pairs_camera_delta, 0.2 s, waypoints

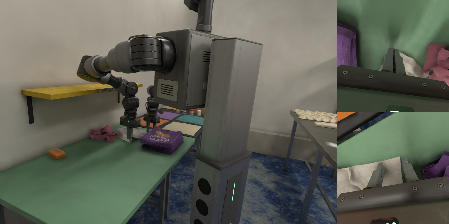R -122 138 1357, -9 96 25, 82 21 -53, 42. L -228 148 1150, -9 94 32, -94 -19 27, 3. Base. Camera 467, 6 -97 -23

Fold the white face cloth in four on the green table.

R: position x=+0 y=+3 z=+1 rotation rx=+0.1 ry=+0.0 rz=+0.0 | L: rotation rx=+0.0 ry=-0.1 rz=-0.1 grip=-2 | base forward=+0 left=+0 turn_left=+0.0
